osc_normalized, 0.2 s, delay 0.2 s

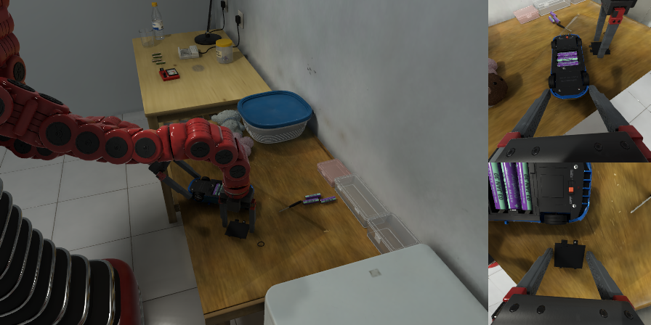R 633 -215 12, 1 2 -100, 84 -54 0, 68. L 536 -45 45, 64 -35 -68, -48 -88 0, 78. Camera 460 -881 776, 22 76 -62, 96 -29 -2

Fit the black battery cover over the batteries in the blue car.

[0.000, 0.000, 0.000, 0.000, 0.000, 0.000, 0.31, 0.000, -0.002, 0.000, 0.000, 0.000, 0.000, -0.75]
